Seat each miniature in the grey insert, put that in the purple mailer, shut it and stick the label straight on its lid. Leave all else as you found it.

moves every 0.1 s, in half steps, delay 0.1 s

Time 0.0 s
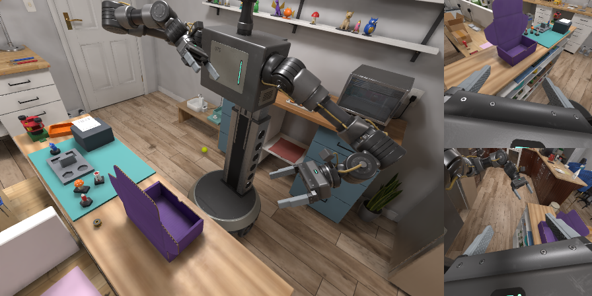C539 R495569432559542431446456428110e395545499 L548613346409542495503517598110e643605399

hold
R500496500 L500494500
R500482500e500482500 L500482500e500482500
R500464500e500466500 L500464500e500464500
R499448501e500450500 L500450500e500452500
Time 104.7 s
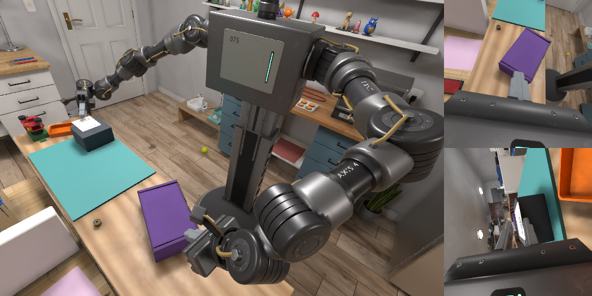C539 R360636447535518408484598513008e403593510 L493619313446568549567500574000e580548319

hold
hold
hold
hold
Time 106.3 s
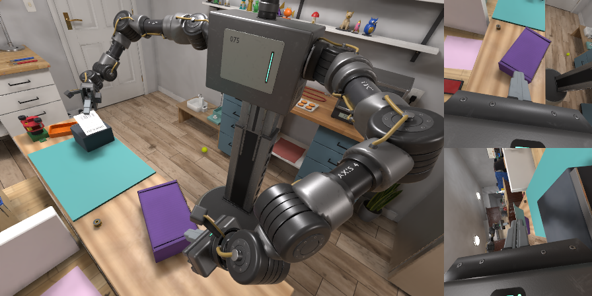C539 R381620428527525407480596520000e397556526 L493619313446568549567500574000e579548319

R591500418510508510500
R592500417510508510500
R591500418510508507500
R591498418508510509500
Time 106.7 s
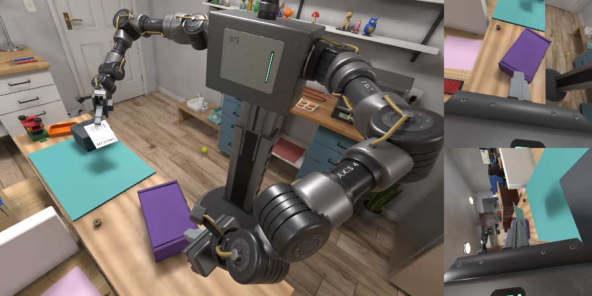C539 R401620410519533407476593528000e396557524 L493619313446568549567500574000e579548319

R588498418508510509500
R588498418508510509500
R588500418510510507500e479538425
R588500418510510507500
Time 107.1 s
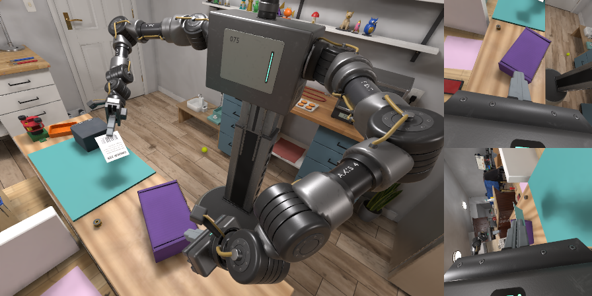C539 R416620396512538408473590534000e393564513 L492619313446568549567500574000e580548319

R588498418508510509500
R590500420508510509500
R590498420508510509500
R587498420508510509500
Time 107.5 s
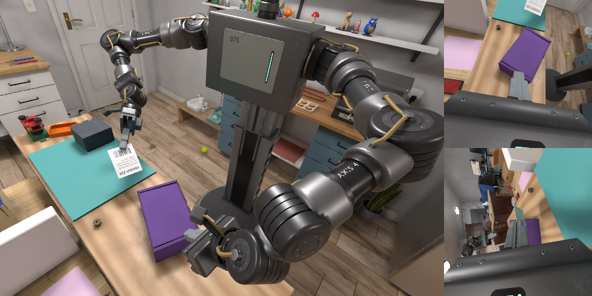C539 R433620380504544410470586541000e391574492 L493619313446568549567500574000e580548319

R588498418507510507500e516546357
R590498417507510507500
R590500420508510509500
R590500420510510507500
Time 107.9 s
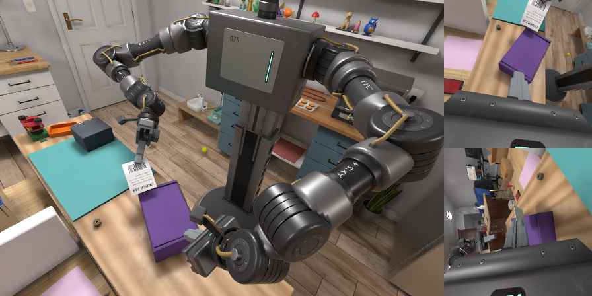C539 R450620364496548412469583547000e396582464 L492619313446568549567500574000e579548319

R585500424510510507500
R578498428508510509500
R570498437506508509500e583536382
R557498449506506506500e589570423
